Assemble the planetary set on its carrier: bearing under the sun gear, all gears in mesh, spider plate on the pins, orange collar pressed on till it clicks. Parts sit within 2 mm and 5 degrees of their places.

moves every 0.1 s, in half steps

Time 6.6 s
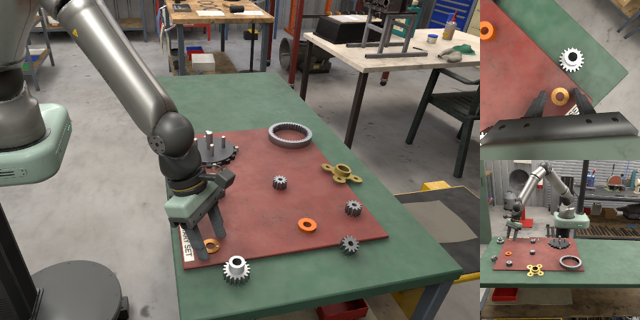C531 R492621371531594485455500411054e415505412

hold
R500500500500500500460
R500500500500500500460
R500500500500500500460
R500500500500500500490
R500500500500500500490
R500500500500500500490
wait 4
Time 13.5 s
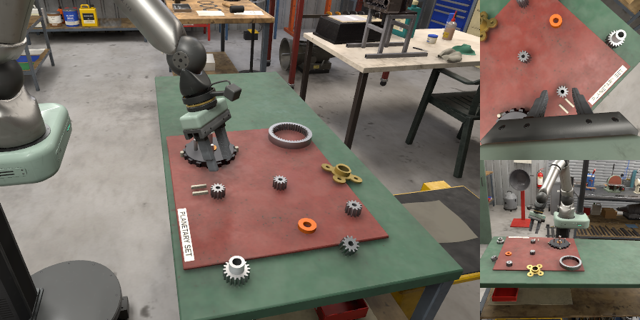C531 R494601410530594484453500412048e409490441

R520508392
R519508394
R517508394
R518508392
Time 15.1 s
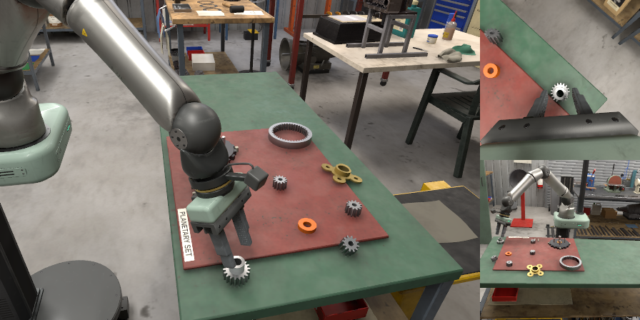C531 R504610357531594483452500412048e420511409

R499518502e500506494
R499534502498500499500e503512491
R499534502
R501522503
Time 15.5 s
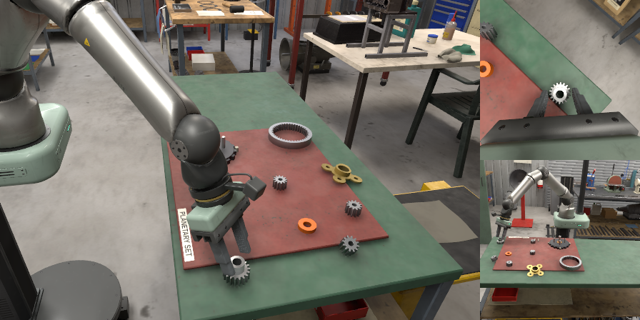C531 R504616357531593483452499412048e420513408

R500516500
R500512500
hold
R500500500
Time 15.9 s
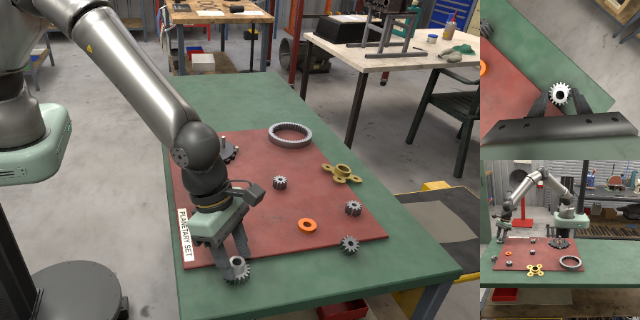C531 R504618358531593483452499412048e421514408

R500500500500500500460
R500500500500500500460
R500500500500500500464
hold
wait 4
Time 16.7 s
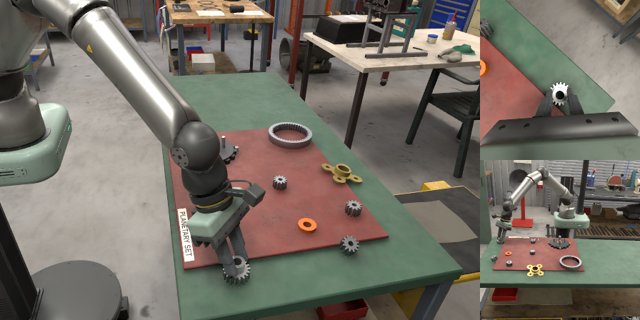C531 R504618358531593483452499412028e421514408

R501478504
R497456514
R492452546500496500500
R487462576500492500500
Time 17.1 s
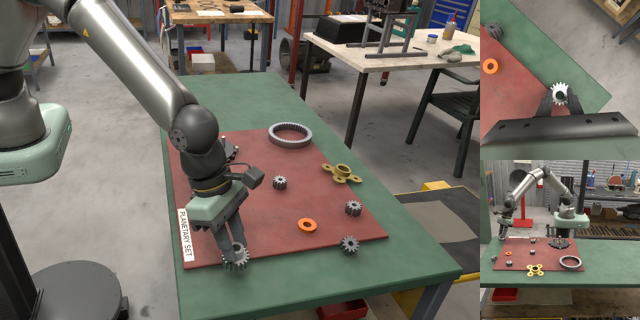C531 R503611362531593483453500412028e418509411

R485470595500490500500
R483478600500490500500
R483482600500490500500
R480482601500490500500
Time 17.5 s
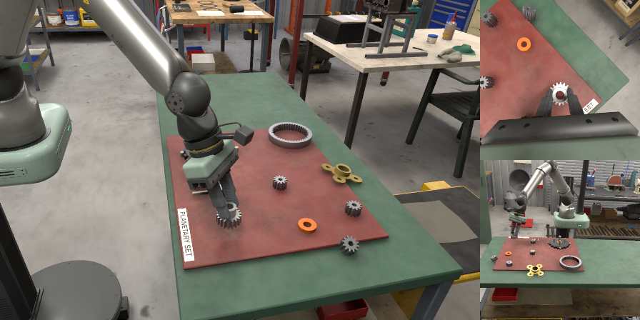C531 R499606384533593485460499408028e413498423

R480480601500490500500
R482480602500490500500
R482482602502490501500
R483482600502490501500
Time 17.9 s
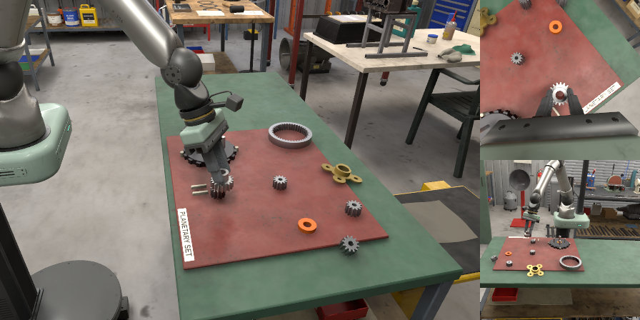C531 R495602407534593488467499406028e408490435

R483482600500490500500
R482482602500490500500
R480482601499490502500
R483482600499490502500
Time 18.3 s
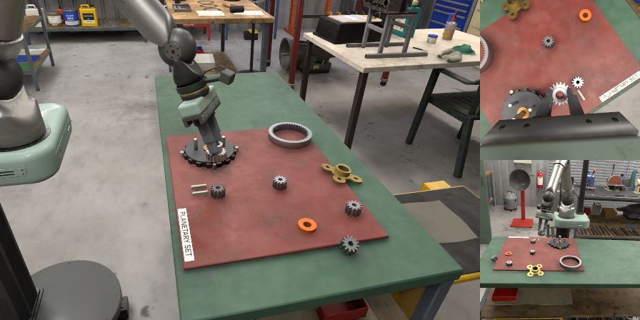C531 R490598429535593490475499403028e402485445

R483482600500490500500
R481482599500492500500
R484484590500492500500
R487492576502492501500
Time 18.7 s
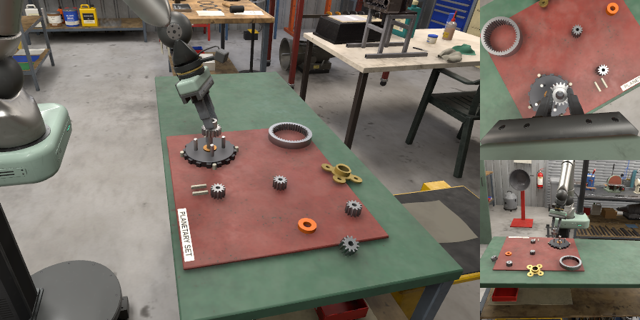C531 R486595451535593492481499402028e396482454

R491504550502494501500
R495514526
R498516510
R499510502
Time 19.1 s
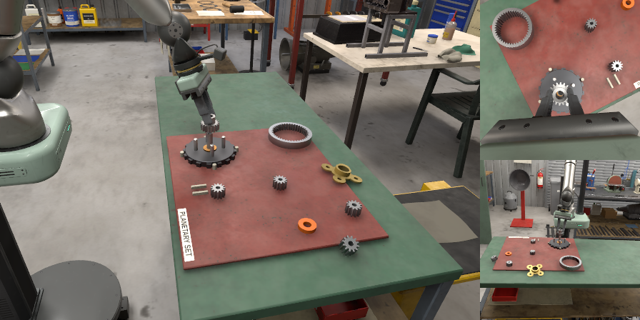C531 R485597458535593494484499401028e397483456

R500504500
R500502500
hold
hold
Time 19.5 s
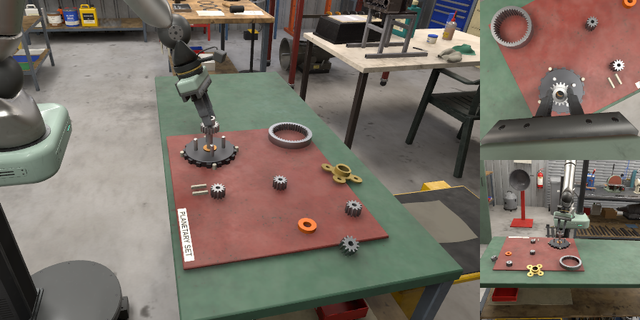C531 R485598458535593494484499401028e397483456

hold
R501502498
R499506497499498497500
R499510497
R498514499500500500500
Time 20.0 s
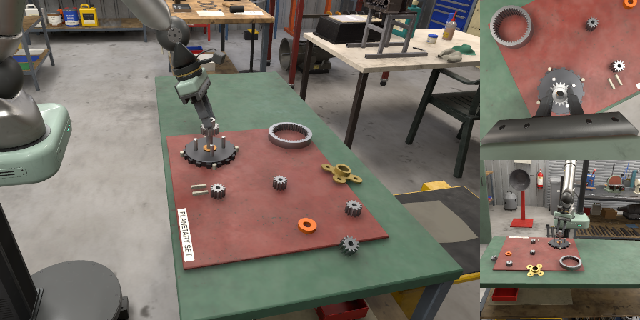C531 R485599457536593493485499401028e398483457

R500526500
R500534500
R500536500
R500534500
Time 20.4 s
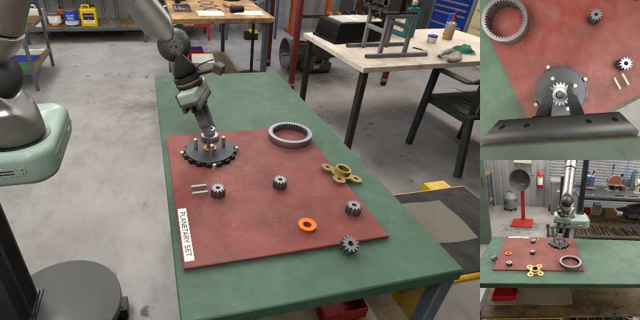C531 R485606457536593494484499401028e402485458

R500526500
R500516500
R500508500
hold
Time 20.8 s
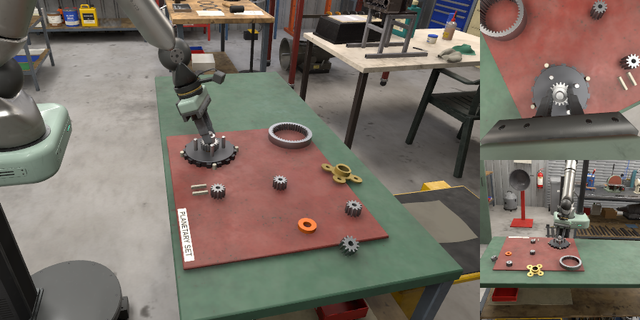C531 R485611457536593494484499401028e406487459

R500500500
hold
hold
R500502500500500500510
R500502500500500500507
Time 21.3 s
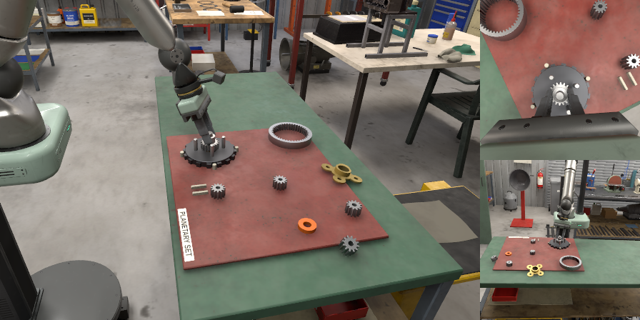C531 R485611457536593494484499401036e406487459

hold
hold
R500488500
R501468498
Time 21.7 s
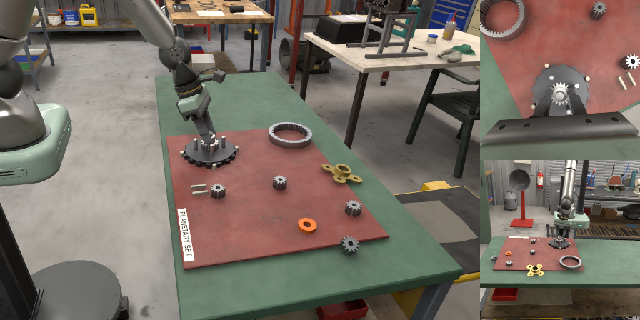C531 R485609457535593494484499401035e405487458

R510448491
R530438477
R550452461500502500518
R566484447
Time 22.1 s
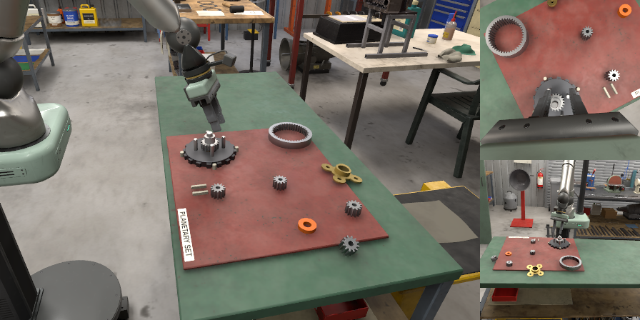C531 R493598451536593493484499401051e402485454

R574508442500502500500
R576514438500504500500e557538459
R576516438e558542457
R576516436501502498500
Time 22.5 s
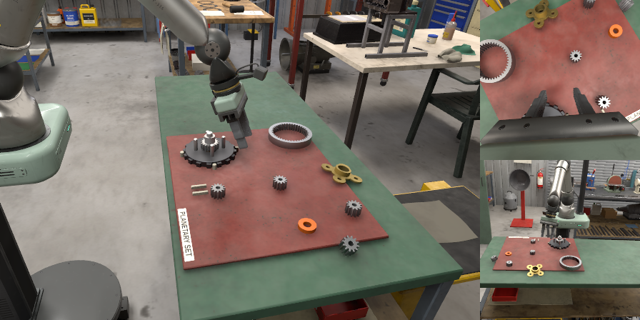C531 R510601437535593493482499402053e414493446

R577516439501502498500
R575516440500502500500
R568520446500502500500
R557524455501502498500
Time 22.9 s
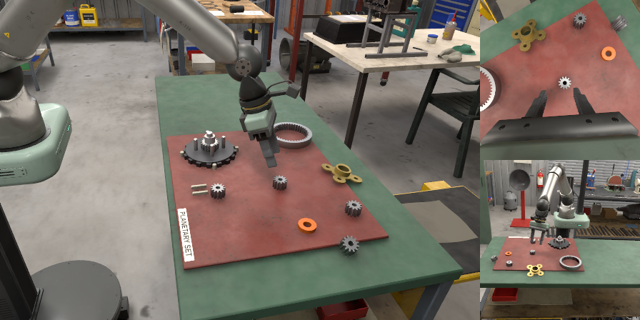C531 R526606425535594493480500402053e426504438

R539524467
R518524485
R506520496
R501512498
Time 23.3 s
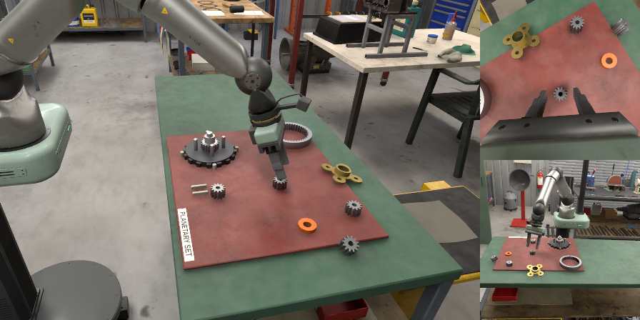C531 R530610422535593493480500402053e431510436

R500508500
hold
R500502500
hold
hold
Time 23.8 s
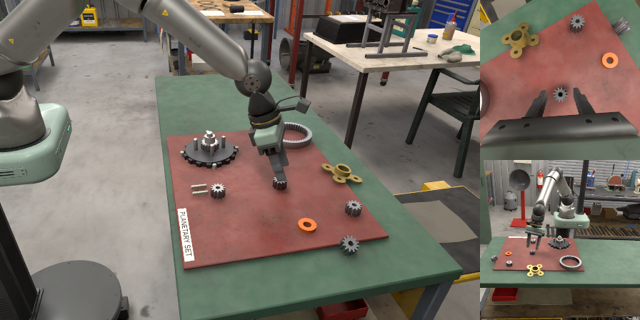C531 R530611422535593493480500402053e432511436

R500518500499502502500
R500532500
R502532501
R500524500
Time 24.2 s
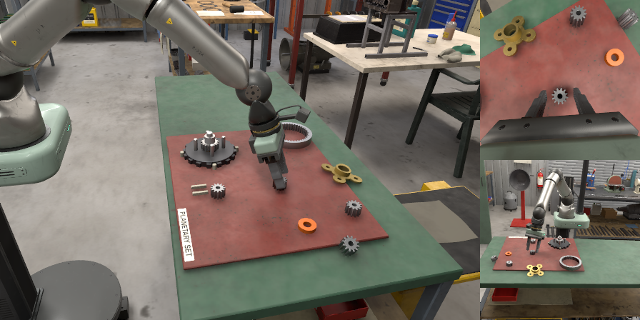C531 R530617422534594492479499402053e434513436

R499518502
R499510502
hold
hold
R500500500500500500460
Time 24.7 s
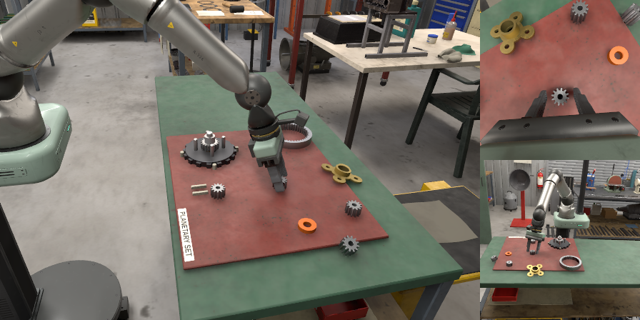C531 R530619422535594492479499402053e434514436

R500500500500500500460
R500500500500500500460
R500500500500500500490
R500500500500500500490
R500500500500500500490
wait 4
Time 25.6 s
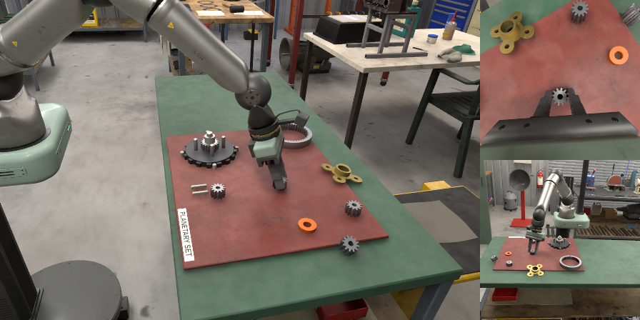C531 R530619422535593492479499402032e434514436

R497480501
R493460508
R472452530500496500500
R452460555500492500500
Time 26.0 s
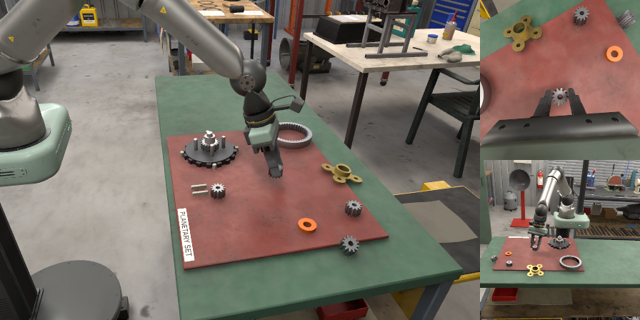C531 R526611427535593493481500402032e430509438

R439468567500492500500
R434476570500492500500
R434480572499490502500
R436480572499490502500
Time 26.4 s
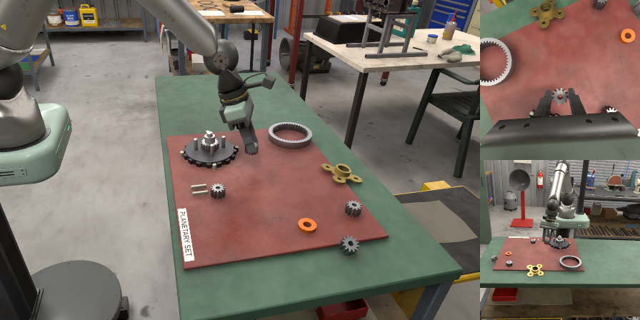C531 R511606442535593495488499401032e420497445

R436480572500492500500
R434482570500492500500
R442486560499492502500
R454492549499492502500
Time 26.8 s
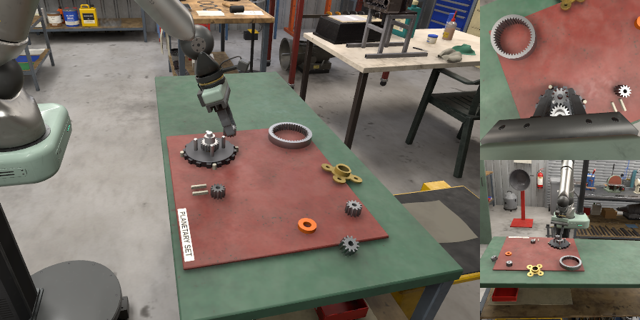C531 R498602456536593496494498400032e409489453

R471504532
R486514516502498501500
R496516505
R499510502
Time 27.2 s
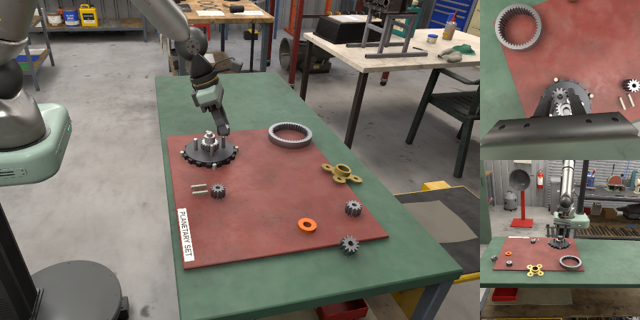C531 R495605460535594498496499400032e408488454

R500506500
hold
R500502500
hold
hold
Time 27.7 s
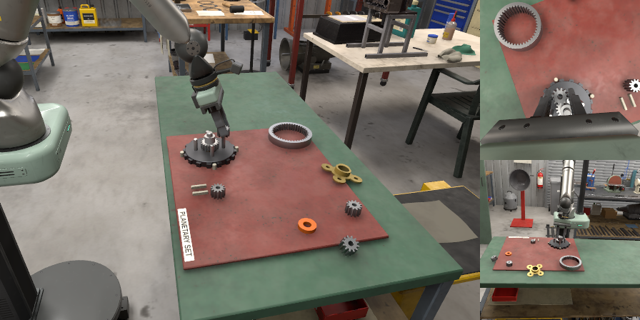C531 R495606460535594498496499400032e408489454

hold
R500500500
R500504500
R500508500501500498500
R500512500
R500514500
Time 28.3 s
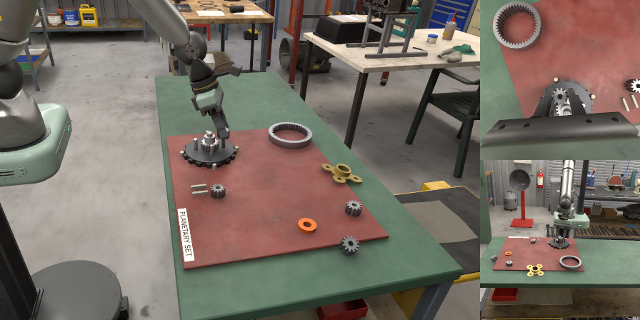C531 R495607460536593498496499400032e409489455

R500516500
R500520500
R500522500
R500522500
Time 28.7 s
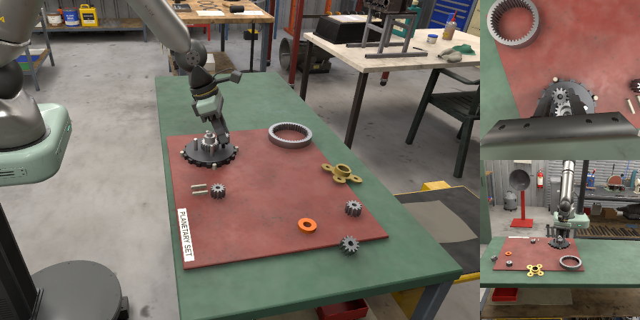C531 R495612460536593498496500400032e412491455

R500520500
R500514500
R500506500
hold
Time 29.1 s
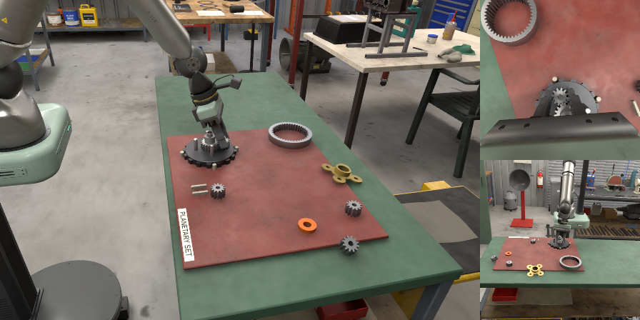C531 R495615460536593498496500400032e414492456

hold
R500502500500500500510
R500502500500500500507
hold
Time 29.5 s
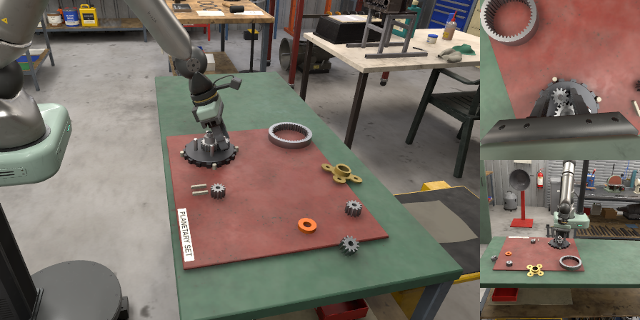C531 R495615460536593498496500400039e414492456

hold
R500486500
R501464498
R516446486499500497500
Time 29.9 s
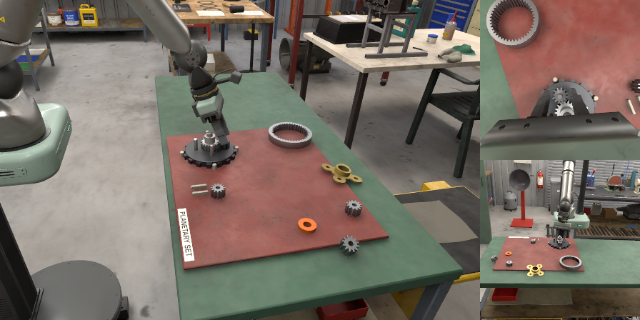C531 R495610459536593498496499400039e412491455

R539440467
R561454450499502496513
R574480437501504492500
R580500431499504491500
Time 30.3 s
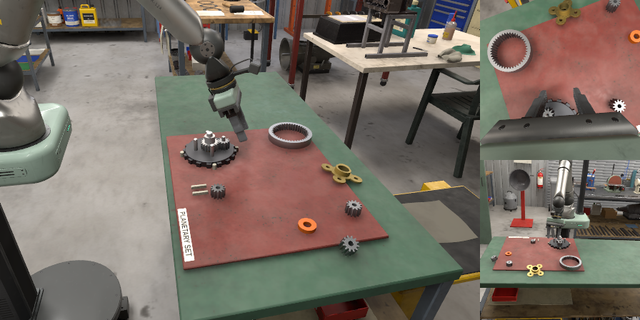C531 R509602448540591497494499400052e413492449

R583506428499504491500
R583504430499506491500
R583504430499506491500
R583504430499504491500
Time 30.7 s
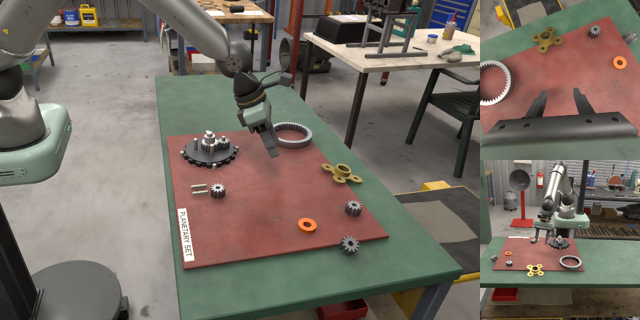C531 R528603432546589495490499400052e424501441

R583504428499504491500
R583504430499504491500e542560456
R585504431500504489500
R583504428500504489500
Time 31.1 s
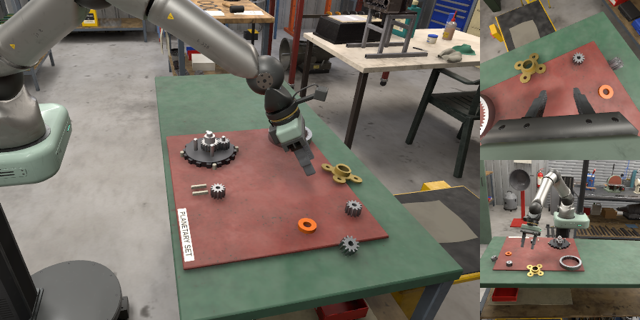C531 R547604416551586493487500401052e433515432

R583504430499504491500
R579506435499504491500
R573510439499504491500
R556516457498502493500
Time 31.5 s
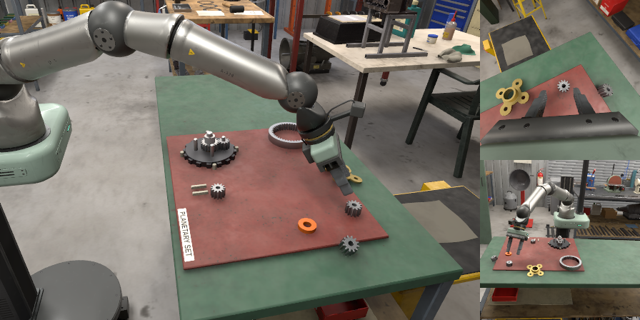C531 R563606402555583491484500401052e443535426

R534524476
R516522491
R507516498
R504508501
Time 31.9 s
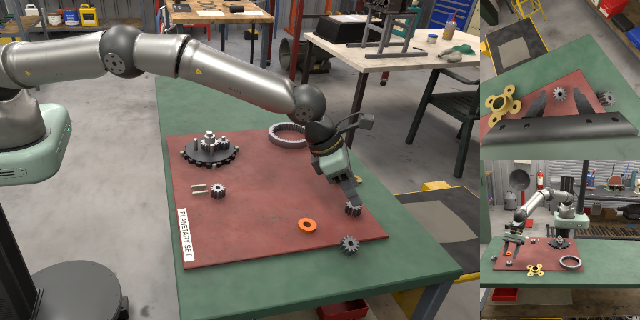C531 R566610400556582491484500401052e447545425

R502506501
R500504500
hold
hold
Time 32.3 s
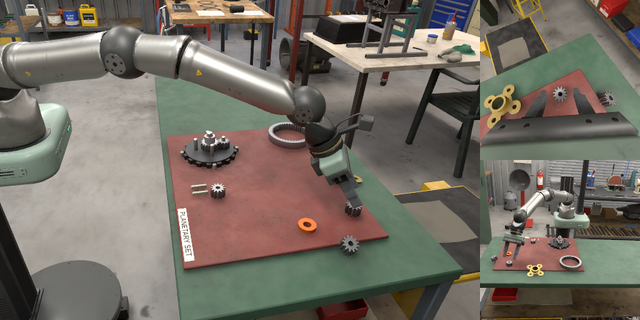C531 R567610400556582491484500401052e447546425

hold
R502518501
R504534501
R504534501
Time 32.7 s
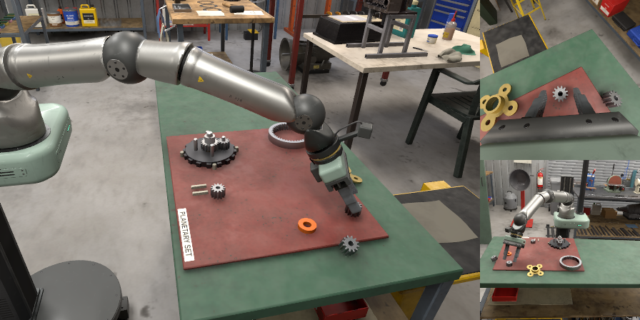C531 R567615401556582491484500401052e447548425

R503524499501500498500
R503516499
R503510499
hold
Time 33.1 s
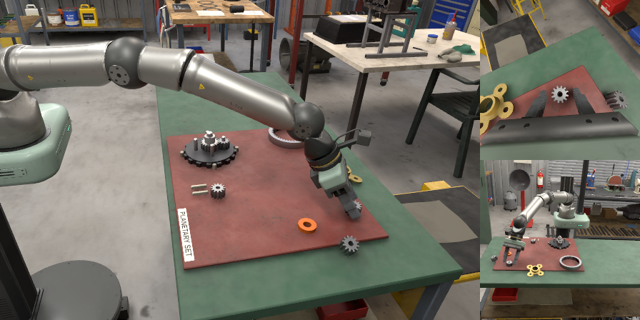C531 R568618401557582491484500401052e448551425

R500502500
R500502500500500500460
R500502500500500500460
R500500500500500500460
R500500500500500500490
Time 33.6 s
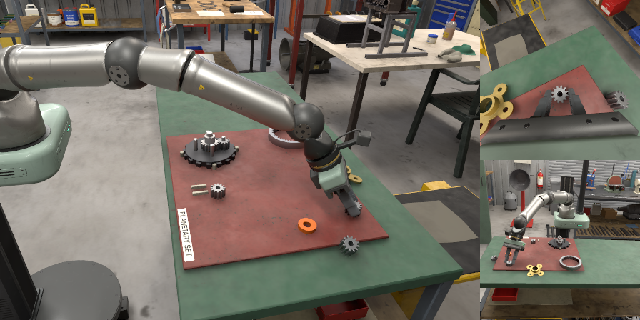C531 R568618401557582491484500401032e448551425

R500500500500500500490
R500500500500500500490
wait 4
R492476504
R482456508
R460452524
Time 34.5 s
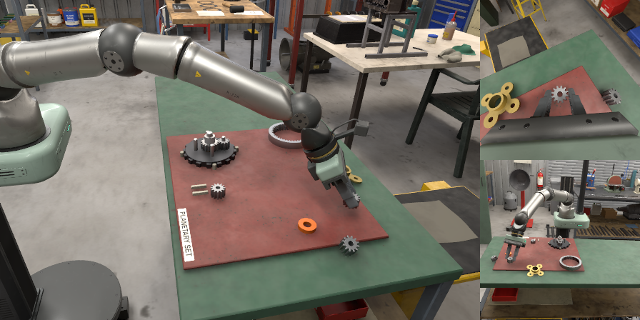C531 R565613402557582491484500401032e446544425

R437470539500498500500
R418476549500496500500
R410480555501496503500
R409484557501496503500
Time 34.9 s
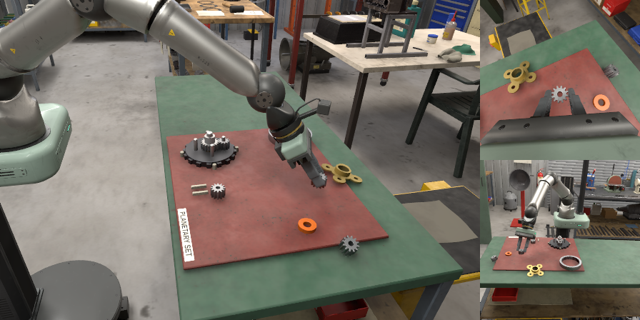C531 R546607413557582492487500401032e435519428

R409486558
R407488558499498502500
R409486558499496502500
R409486557502496501500
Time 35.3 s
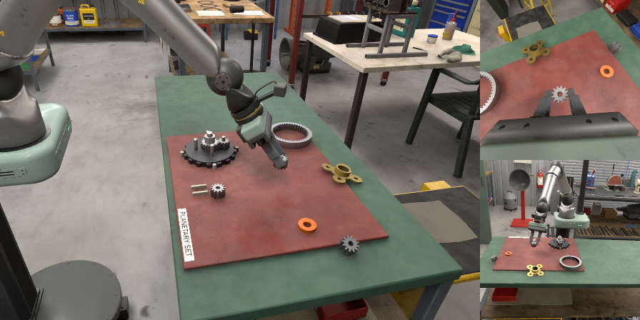C531 R526604425558581493489500401032e423502436

R409486557502496501500
R411486559
R411486559499496502500
R409486558
